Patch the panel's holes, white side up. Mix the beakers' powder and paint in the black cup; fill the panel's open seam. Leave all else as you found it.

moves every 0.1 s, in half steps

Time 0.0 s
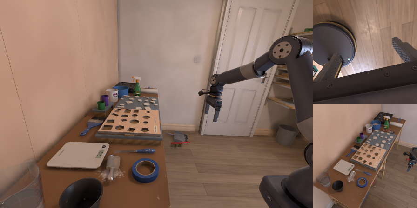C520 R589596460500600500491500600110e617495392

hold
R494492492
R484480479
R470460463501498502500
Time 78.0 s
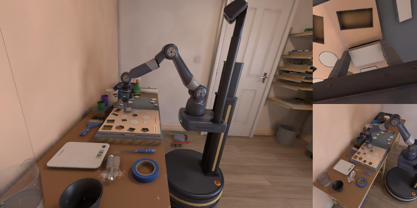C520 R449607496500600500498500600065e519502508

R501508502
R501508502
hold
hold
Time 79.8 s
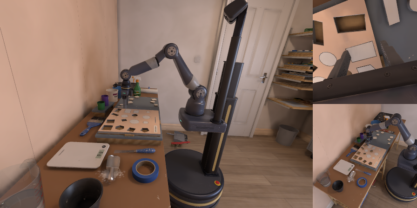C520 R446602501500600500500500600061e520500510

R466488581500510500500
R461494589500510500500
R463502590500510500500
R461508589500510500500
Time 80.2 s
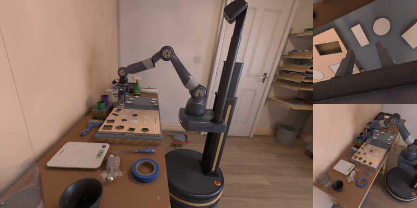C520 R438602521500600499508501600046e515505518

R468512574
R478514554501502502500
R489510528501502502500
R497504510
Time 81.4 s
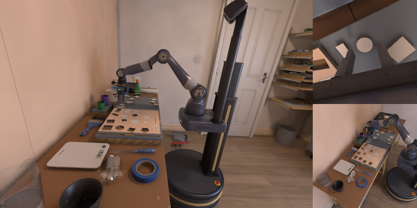C520 R433606530500600500510500600046e510510524

R502536499
R500524500
R503512500
hold
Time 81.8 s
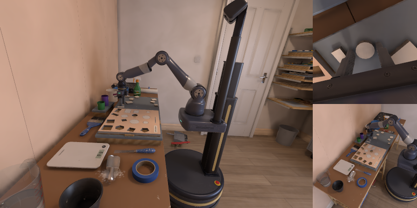C520 R433613530500600500509500600046e508513524

hold
R500498500500500500484
hold
hold
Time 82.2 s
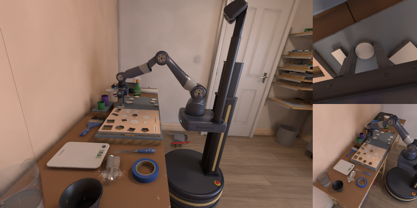C520 R433612530500600500509500600037e508513524

hold
R503496500
R503480500
R506462498
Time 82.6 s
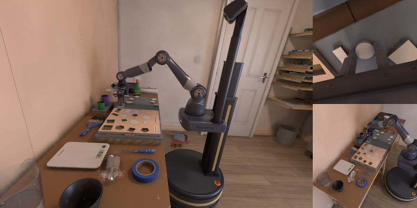C520 R433610530500600500509500600036e508512524

R516446481
R528440461500502500500
R540458440500504500500
R550484427500504500500
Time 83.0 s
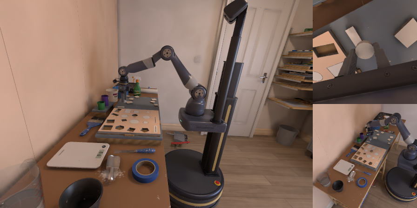C520 R440600520500600500511500599036e515504520

R553498420
R554498419499504498500
R556498418
R557498420500504500500
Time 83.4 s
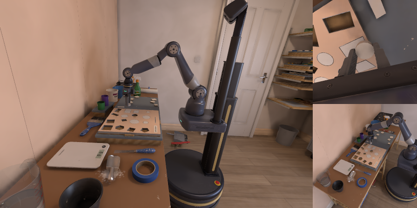C520 R452600501500600500513500599036e523498512

R557500420500504500500
R554500422
R550506427497504500500
R545514436
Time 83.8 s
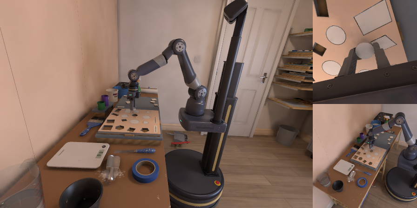C520 R463601484500600500516500599036e530494505

R531514454
R520512473500500500500
R510506490
R503500498
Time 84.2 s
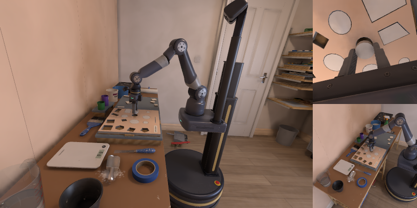C520 R467604479500600500516500599036e531493501

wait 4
R500500503
hold
hold
hold
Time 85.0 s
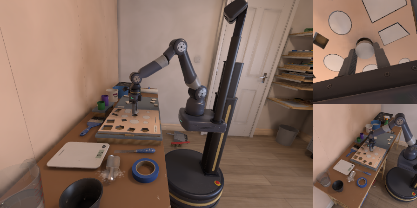C520 R467604479500600500516500599036e531494501

R501508502500502500500
R503516500
R503516500
R501512502
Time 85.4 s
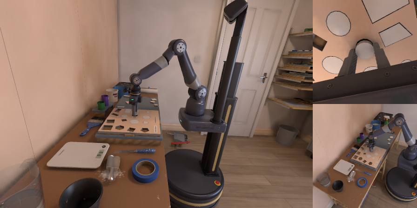C520 R467606479500600500517500599036e530495501

R501508502
R501508502
R501508502
R501506502
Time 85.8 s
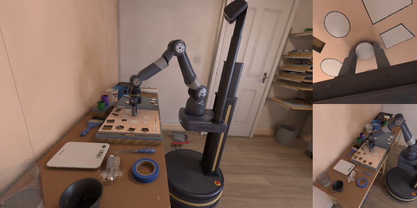C520 R467609479500600500517500599036e528495501

R501504502
hold
hold
R501500502500500500510
R501500502500500500506
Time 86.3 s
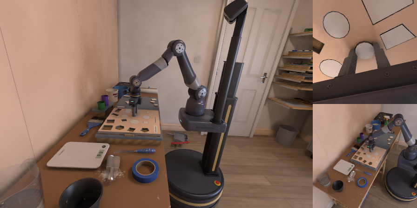C520 R467609479500600500517500599039e528496500

hold
hold
R501492502
R502482503
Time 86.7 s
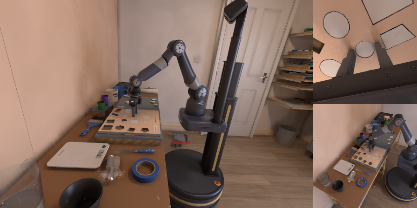C520 R467609479500600500517500599042e528495500

R505472506
R509468516498496501500
R521472534500492500495
R534480559500490500500
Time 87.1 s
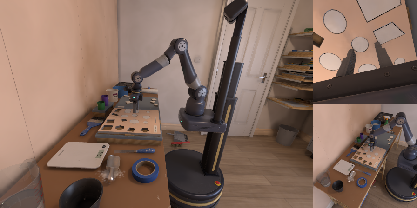C520 R469603483500600500514500599041e533492503

R544488579500488500500
R550494587500488500500
R551498589500488500500
R554500592500486500500
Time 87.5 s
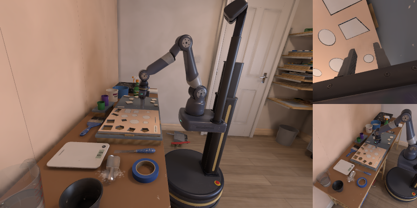C520 R479601501500600499505501600037e542486512

R554500592502486499500
R551500592503488500500
R551498592501488502500
R551498589500486500500
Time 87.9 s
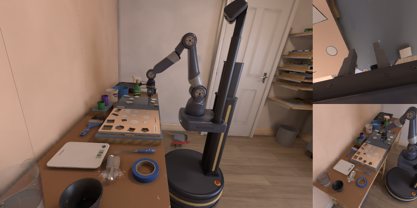C520 R491601521499600499495501600037e551482519

R550504587502486499500
R549510586502488499500
R544512575502490499500
R530514553
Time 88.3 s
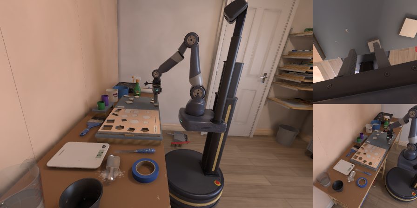C520 R502603539500600499486501599037e556481525

R514512529502498499500
R507506512
R502502503
R500500500
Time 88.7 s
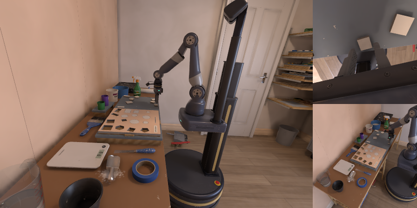C520 R504605543500600500485500599037e556481526

hold
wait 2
R500500500
hold
hold
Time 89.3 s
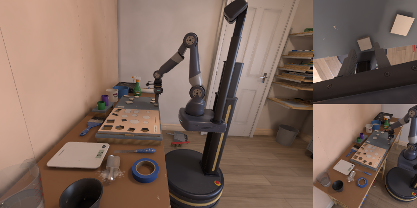C520 R503605542500600500485500599037e555481526

R498518501501498502500
R498536501
R498534501500498500500
R498524501
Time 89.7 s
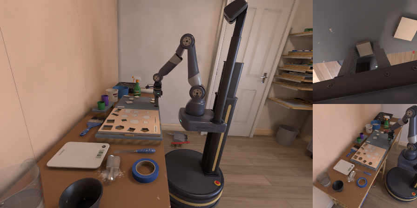C520 R503611543500600500483500599037e550483528

R500512500
hold
R500500500
R500500500500500500484
hold
